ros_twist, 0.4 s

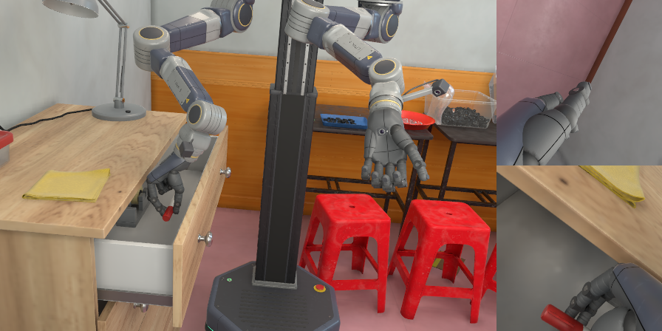R 545 -291 869, 2 16 -99, -3 -99 -16, 12, tips 16 31 125, 24 57 126, 6 58 125, -10 43 56, -22 42 51. L 749 134 1106, 94 -33 2, -12 -27 96, 0, tips 65 -96 79, 23 -80 105, 5 -84 111, -13 -78 106, -32 -69 91. Camera 1514 -71 1371, -93 -4 -36, -7 100 6

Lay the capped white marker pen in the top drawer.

right_twist: {linear: {x: 0.000, y: -0.033, z: -0.109}, angular: {x: 0.00, y: 0.00, z: 0.00}}
right_gripper: {position: 0.000}
right_thumb: {thumb_x: 0.000, thumb_y: 0.000, thumb_z: 0.000}
right_index: {index_x: 0.000, index_y: 0.000, index_z: 0.000}
right_middle: {middle_x: 0.000, middle_y: 0.000, middle_z: 0.000}
right_ring: {ring_x: 0.000, ring_y: 0.000, ring_z: 0.000}
right_little: {little_x: 0.000, little_y: 0.000, little_z: 0.000}
left_twist: {linear: {x: 0.000, y: 0.000, z: 0.000}, angular: {x: 0.00, y: 0.00, z: 0.00}}
left_gripper: {position: 0.000}
left_thumb: {thumb_x: 0.000, thumb_y: 0.000, thumb_z: 0.000}
left_index: {index_x: 0.000, index_y: 0.000, index_z: 0.000}
left_middle: {middle_x: 0.000, middle_y: 0.000, middle_z: 0.000}
left_ring: {ring_x: 0.000, ring_y: 0.000, ring_z: 0.000}
left_little: {little_x: 0.000, little_y: 0.000, little_z: 0.000}
